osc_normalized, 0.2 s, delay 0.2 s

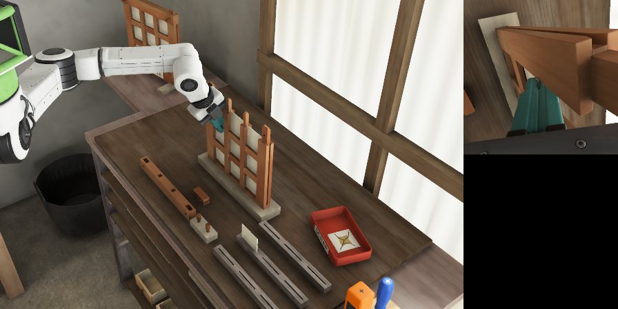R 915 -140 1041, 38 -18 -91, 83 -37 42, 4. Base. Camera -140 -813 1980, 66 39 -64, 51 -86 0

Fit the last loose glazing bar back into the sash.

[0.000, 0.000, 0.000, 0.000, 0.000, 0.000, 0.57, 0.000, 0.000, 0.000]
